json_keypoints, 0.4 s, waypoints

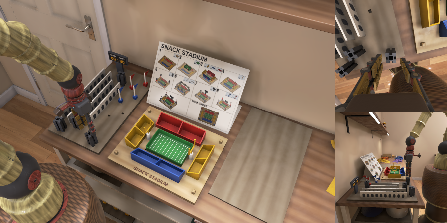R 365 92 130, 0 -1 -100, -19 -98 0, 48. Base. Camera -91 -569 1085, 55 34 -76, 51 -86 -1
{"arm": {"points": [364.2, 92.4, 249.8, 371.0, 125.2, 129.7, 358.2, 58.4, 130.0]}, "base": [0.0, 0.0, 0.000]}

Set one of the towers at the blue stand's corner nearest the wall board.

{"arm": {"points": [365.6, 92.5, 202.4, 372.1, 125.7, 82.4, 359.8, 58.8, 82.5]}}
